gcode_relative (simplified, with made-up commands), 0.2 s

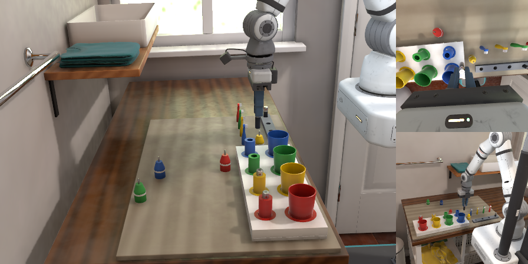R 446 120 148, 0 0 -100, 0 -100 0, 13. Base. Camera 606 1225 570, 0 -92 -40, -100 1 -4

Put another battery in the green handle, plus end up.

G91 G1 X14.0 Y42.6 Z4.3 A0.0 B0.0 C0.0 S0.0
